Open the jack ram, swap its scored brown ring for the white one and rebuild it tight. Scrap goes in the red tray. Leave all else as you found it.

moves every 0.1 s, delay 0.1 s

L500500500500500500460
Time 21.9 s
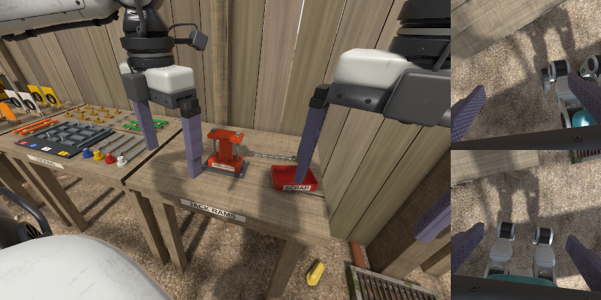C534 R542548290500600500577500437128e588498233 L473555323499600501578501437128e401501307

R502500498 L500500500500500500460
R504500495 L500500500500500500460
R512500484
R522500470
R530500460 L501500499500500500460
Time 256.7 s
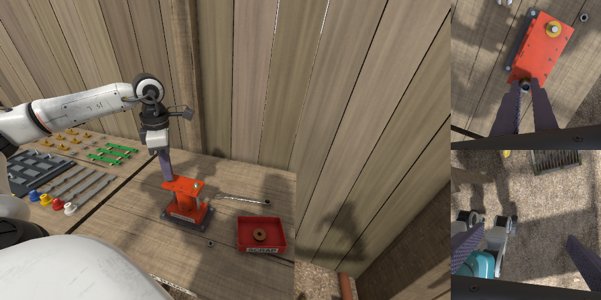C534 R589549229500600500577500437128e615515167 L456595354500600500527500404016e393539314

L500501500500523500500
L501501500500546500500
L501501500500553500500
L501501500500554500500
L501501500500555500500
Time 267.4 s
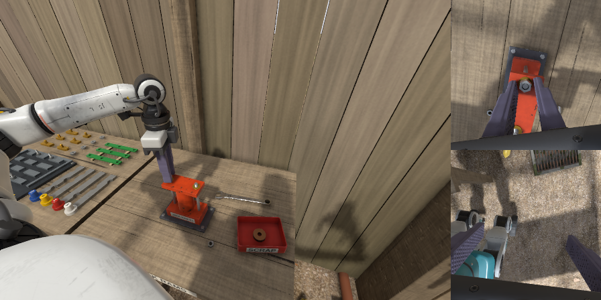C534 R589549229500600500577500437128e615515167 L456596354500600500477500597026e394540314

L500500500500444500500
L500500500500444500500
L500500500500443500500
L500500500500443501500
L500500500500443501500
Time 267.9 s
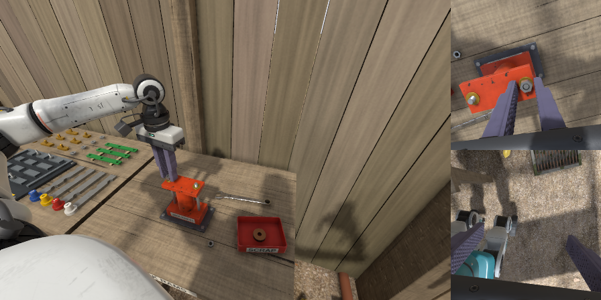C534 R589549229500600500577500437128e615515167 L456596355500600500403500524026e394540314

L500500500500443500500
L500500500500444500500
L500500500500444500500
L500500500500443500500
L500500500500447500474
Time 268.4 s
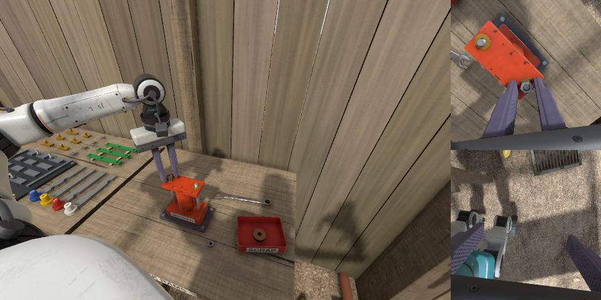C534 R589549229500600500577500437128e615515167 L456596355500600500433500425026e393539314

L500500500499468500500
L500500500499489500500
hold
hold
hold
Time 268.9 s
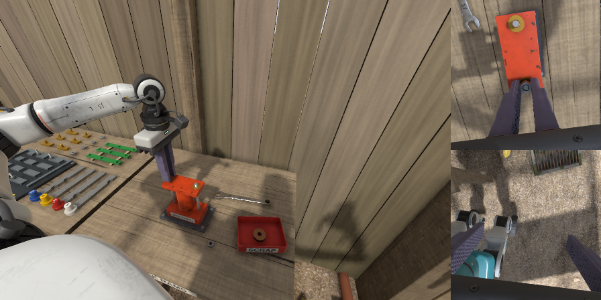C534 R589548229500600500577500437128e615515167 L456596354500600499468499405016e394540314

L500500501501504500500
L500500501501524500500
L500500501500546500500
L500500501500555500500
L500500501501556499500
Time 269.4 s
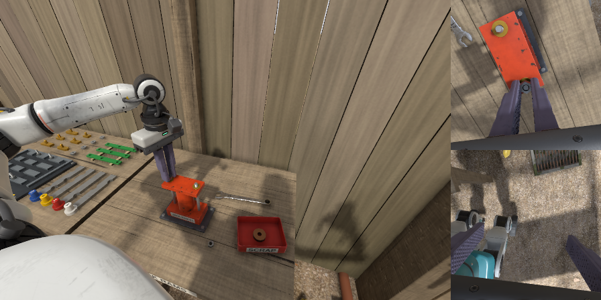C534 R589548229500600500577500437128e615515167 L456596354500600499428499430016e394540315

L500500501501557499500
L501500501500557500500
L501500501500557500500
L501500501500557499500
L501500501500557499500
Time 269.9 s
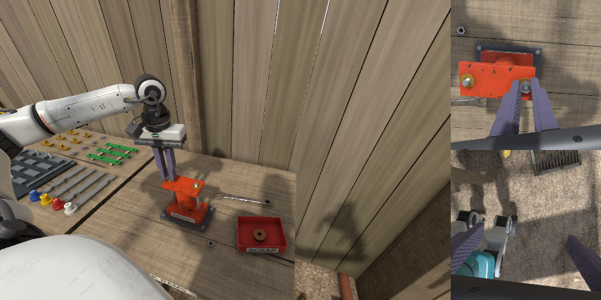C534 R589548229500600500577500437128e615515167 L456596354499600499405499532016e394540315

L501500501500556499500
L501500501500556499500
L501500501500557498500
L501500501500557498500
L501500501500557499500
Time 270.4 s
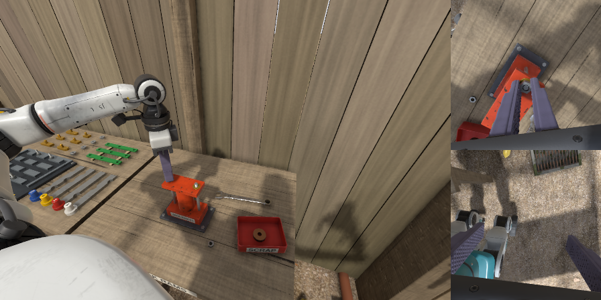C534 R589548229500600500577500437128e615515167 L456596354500600500484500599016e393539314

L502500500500557500500
L502500500500557499500
L501500500500557499500
L501500500500557499500
L501500500500557499500
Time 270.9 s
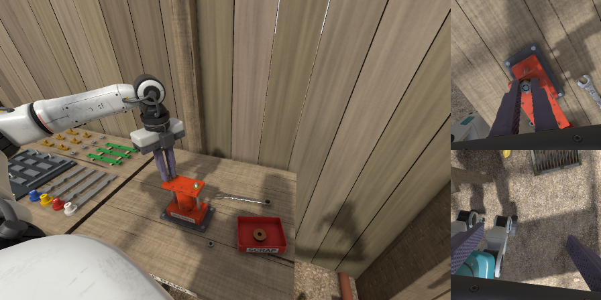C534 R589549229500600500577500437128e615515167 L456596354499600500580500560016e393539314

L501500500500556499500
L501500500500556500500
L501500500500557500500
L501500500500557499500
L501500500500553499510
